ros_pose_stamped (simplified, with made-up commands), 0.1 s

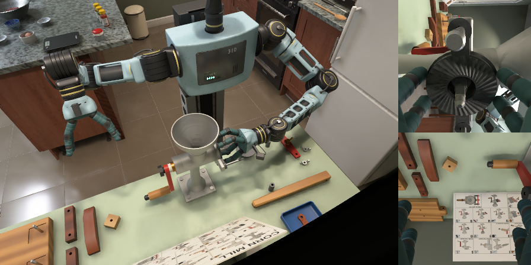R 300 -490 292, 50 0 -87, 0 100 0, 112, tips 19 -66 131, 19 66 131, -19 66 131, -19 -66 131. L 388 -139 173, -1 -100 0, -3 0 100, 74, tips 18 43 131, 19 -48 131, -19 -47 131, -19 42 131. Base. Camera 835 -348 832, -62 21 -76, 37 93 -5
right_pose: {position: {x: 0.3001, y: -0.4898, z: 0.2918}, orientation: {x: -0.001, y: 0.966, z: -0.001, w: 0.258}}
right_gripper: {position: 0.1117}
right_thumb: {thumb_x: 0.0186, thumb_y: -0.0659, thumb_z: 0.1311}
right_index: {index_x: 0.0186, index_y: 0.0658, index_z: 0.1312}
right_middle: {middle_x: -0.0186, middle_y: 0.0658, middle_z: 0.1312}
right_ring: {ring_x: -0.0186, ring_y: -0.0658, ring_z: 0.1312}
left_pose: {position: {x: 0.3882, y: -0.1390, z: 0.1725}, orientation: {x: 0.707, y: -0.013, z: 0.006, w: 0.707}}
left_gripper: {position: 0.0744}
left_thumb: {thumb_x: 0.0184, thumb_y: 0.0425, thumb_z: 0.1310}
left_index: {index_x: 0.0186, index_y: -0.0481, index_z: 0.1313}
left_middle: {middle_x: -0.0186, middle_y: -0.0474, middle_z: 0.1309}
left_ring: {ring_x: -0.0186, ring_y: 0.0422, ring_z: 0.1311}
base: {forward: 0.0000, left: 0.0000, turn_left: 0.000}

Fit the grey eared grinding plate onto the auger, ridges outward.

right_pose: {position: {x: 0.3000, y: -0.4897, z: 0.2919}, orientation: {x: -0.001, y: 0.966, z: -0.001, w: 0.258}}
right_thumb: {thumb_x: 0.0186, thumb_y: -0.0658, thumb_z: 0.1312}
right_index: {index_x: 0.0186, index_y: 0.0657, index_z: 0.1312}
right_middle: {middle_x: -0.0186, middle_y: 0.0657, middle_z: 0.1312}
right_ring: {ring_x: -0.0186, ring_y: -0.0657, ring_z: 0.1312}
left_pose: {position: {x: 0.3884, y: -0.1386, z: 0.1719}, orientation: {x: 0.707, y: -0.012, z: 0.005, w: 0.708}}
left_gripper: {position: 0.0885}
left_thumb: {thumb_x: 0.0184, thumb_y: 0.0505, thumb_z: 0.1309}
left_index: {index_x: 0.0186, index_y: -0.0532, index_z: 0.1313}
left_middle: {middle_x: -0.0186, middle_y: -0.0506, middle_z: 0.1309}
left_ring: {ring_x: -0.0186, ring_y: 0.0495, ring_z: 0.1311}
